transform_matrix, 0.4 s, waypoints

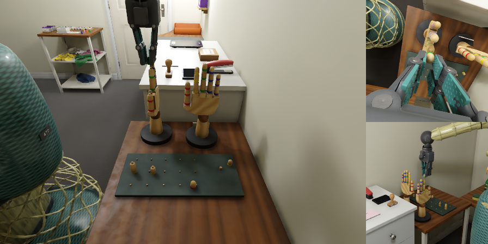R 578 48 331, 1 0 -100, 100 -4 1, 14. Base. Camera 674 -525 506, 2 81 -58, 100 -1 2
matrix: 0.038 0.999 0.007 0.578 0.999 -0.038 -0.005 0.048 -0.004 0.007 -1.000 0.331; gripper: 0.014
base: 0.000 0.000 0.000

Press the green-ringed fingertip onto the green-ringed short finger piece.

matrix: 0.038 0.999 0.008 0.579 0.999 -0.038 -0.002 0.050 -0.002 0.008 -1.000 0.330; gripper: 0.000
